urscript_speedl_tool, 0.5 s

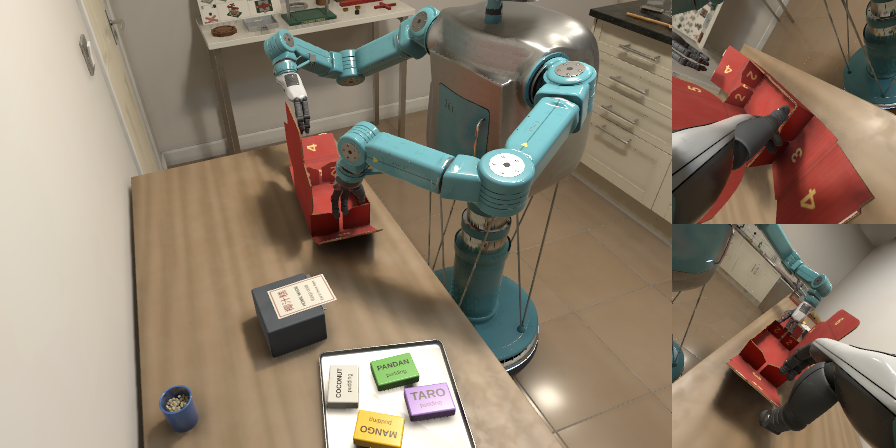R -131 638 1253, 4 99 -14, 25 -15 -96, 58, tips 16 10 124, 21 83 125, 4 84 125. L -18 705 893, -11 93 -36, 29 -32 -90, 0, tips 64 -96 80, 23 -80 105, 4 -84 111. Base. Camera 769, -4 62 78, 100 6 0

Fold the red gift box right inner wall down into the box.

speedl(in_tool([-0.005, -0.064, 0.006, 0.04, 0.00, -0.01]), a=5) # right
rq_move(133) # right
set_thumb([-0.002, -0.003, 0.000]) # right
set_index([0.000, -0.008, 0.000]) # right
set_middle([0.000, 0.001, 0.000]) # right
speedl(in_tool([0.000, 0.000, 0.000, 0.00, 0.00, 0.00]), a=5) # left
rq_move(255) # left
set_thumb([0.000, 0.000, 0.000]) # left
set_index([0.000, 0.000, 0.000]) # left
set_middle([0.000, 0.000, 0.000]) # left
set_base([0.000, 0.000, 0.000])
